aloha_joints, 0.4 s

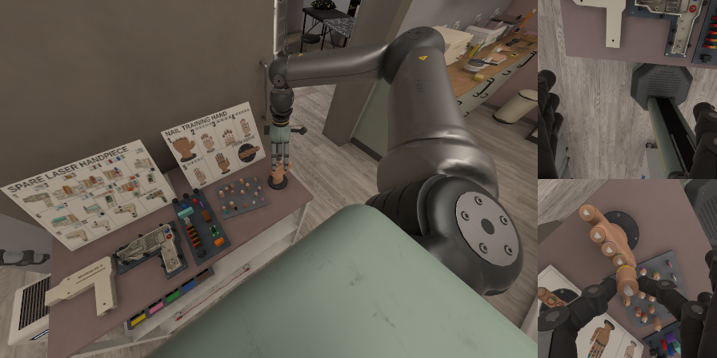R joints 110 55 -122 96 -74 12 -17, 522 -376 216, -4 2 -100, -83 55 4, 17, tips 0 -18 145, 23 79 145, 0 16 146, -23 79 145. L joints -16 135 23 123 -63 34 -123, 427 338 390, 0 0 -100, 0 -100 0, 126, tips 0 76 145, 23 -74 147, 0 -74 147, -23 -74 147. Torso joints 816. Base. Head -35 53. Camera 116 -43 744, 49 -34 -80, -57 -82 0
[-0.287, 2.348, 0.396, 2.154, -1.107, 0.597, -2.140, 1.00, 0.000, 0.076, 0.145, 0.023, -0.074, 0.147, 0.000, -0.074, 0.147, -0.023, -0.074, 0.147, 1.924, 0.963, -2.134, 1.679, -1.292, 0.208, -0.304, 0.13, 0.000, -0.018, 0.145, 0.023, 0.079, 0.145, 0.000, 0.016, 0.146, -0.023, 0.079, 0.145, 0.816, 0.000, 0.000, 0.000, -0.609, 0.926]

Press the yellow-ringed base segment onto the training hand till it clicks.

[-0.288, 2.349, 0.396, 2.153, -1.107, 0.597, -2.140, 1.00, 0.000, 0.076, 0.145, 0.023, -0.074, 0.147, 0.000, -0.074, 0.147, -0.023, -0.074, 0.147, 1.889, 1.014, -2.178, 1.504, -1.269, 0.217, -0.563, 0.02, 0.000, -0.009, 0.142, 0.023, 0.079, 0.145, 0.000, 0.005, 0.141, -0.023, 0.079, 0.145, 0.816, 0.000, 0.000, 0.000, -0.608, 0.926]
